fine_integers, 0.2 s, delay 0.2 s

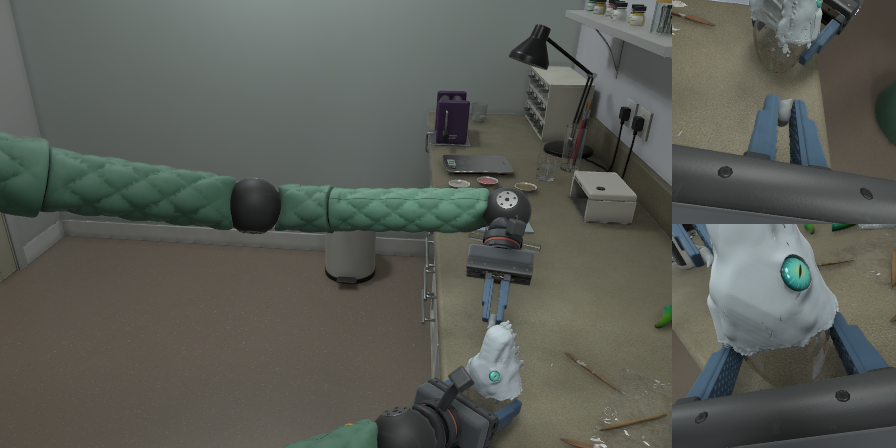R 914 523 37, 33 92 -20, 94 -34 0, 75. L 880 655 93, 14 -78 -61, -98 -18 0, 12. Camera 1028 -187 650, -43 80 -43, 88 47 0
91382,52258,3742,-16311,-11520,-13309,7460,87951,65528,9282,18374,-15416,9147,1175

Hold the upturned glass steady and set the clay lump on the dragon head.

91400,52253,3755,-16317,-11503,-13301,6972,89046,60887,18258,18349,-15401,9155,1111
